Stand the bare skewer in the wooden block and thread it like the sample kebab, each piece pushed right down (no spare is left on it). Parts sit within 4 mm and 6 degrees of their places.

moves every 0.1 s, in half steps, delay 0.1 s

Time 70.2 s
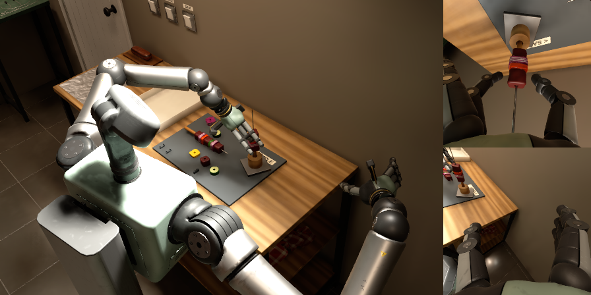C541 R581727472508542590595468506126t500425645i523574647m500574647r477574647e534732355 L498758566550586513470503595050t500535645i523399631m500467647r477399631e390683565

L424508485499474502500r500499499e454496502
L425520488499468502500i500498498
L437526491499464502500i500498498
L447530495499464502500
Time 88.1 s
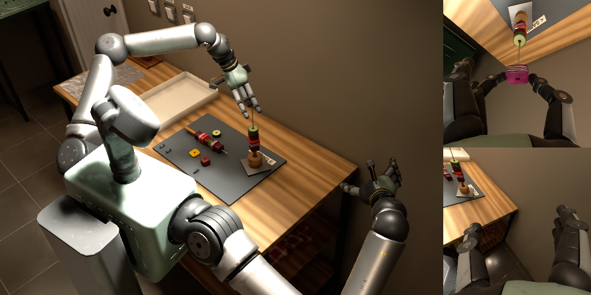C541 R581727472508542590595468506126t500425645i523574647m500574647r477574647e535732356 L503721567539592499497503600035t500528645i523422645m500475646r477422645e400654552

hold
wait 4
L497500501
hold
L497498501
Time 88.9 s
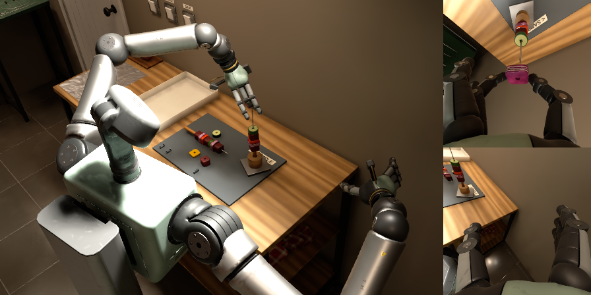C541 R581727472508542590595468506126t500425645i523574647m500574647r477574647e535732355 L503721567539592498497503600035t500528645i523422645m500475646r477422645e400654552

hold
hold
L494508501
L493520503
L493522503
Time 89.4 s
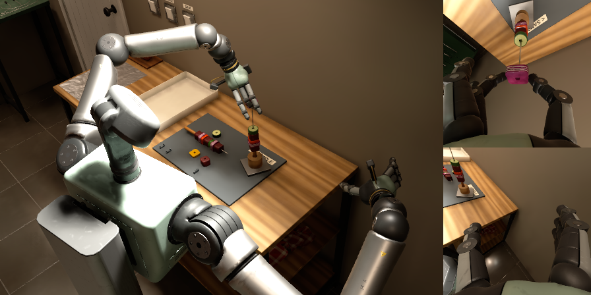C541 R581727472508542590595468506126t500425645i523574647m500574647r477574647e535732355 L503722567539592498497503600035t500528645i523422645m500475646r477422645e400655552

L494520501
L497518498
L497520498
L497524501
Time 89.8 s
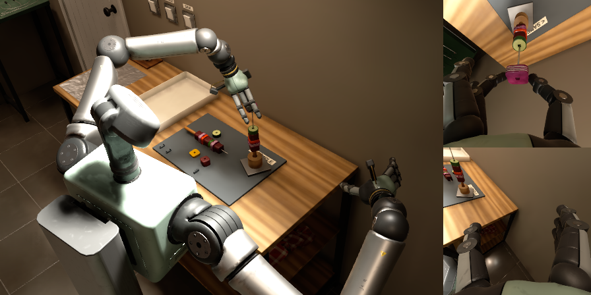C541 R581727472508542590595468506126t500425645i523574647m500574647r477574647e535732356 L503727568539592498497503600035t500528645i523422645m500475646r477422645e400657554

L497530501
L496536500
L496540500
L496548500e509520508
